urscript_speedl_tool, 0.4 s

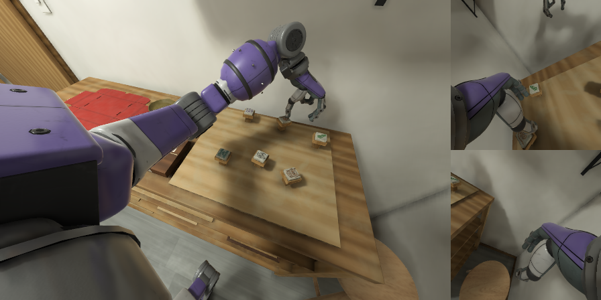R 570 278 15, 0 100 0, 52 0 86, 46, tips 15 16 124, 23 77 125, 6 77 125, -10 40 66. L 246 305 404, 0 100 -1, -99 0 13, 59, tips 15 -10 125, 24 -84 125, 6 -84 125, -10 -40 66. Base. Head 41 50. Camera 1229, 0 77 64, 100 0 0

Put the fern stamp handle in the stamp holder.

speedl(in_tool([0.000, 0.000, 0.000, 0.00, 0.00, 0.00]), a=5) # right
rq_move(131) # right
set_thumb([0.000, 0.000, 0.000]) # right
set_index([0.000, 0.000, 0.000]) # right
set_middle([0.000, 0.000, 0.000]) # right
set_ring([0.000, 0.000, 0.000]) # right
speedl(in_tool([0.040, -0.175, 0.046, 0.00, 0.00, 0.58]), a=5) # left
rq_move(98) # left
set_thumb([0.000, 0.000, 0.000]) # left
set_index([0.000, 0.000, 0.000]) # left
set_middle([0.000, 0.000, 0.000]) # left
set_ring([0.000, 0.000, 0.000]) # left
set_base([0.000, -0.001, 0.000])
set_head([0.00, 0.00])
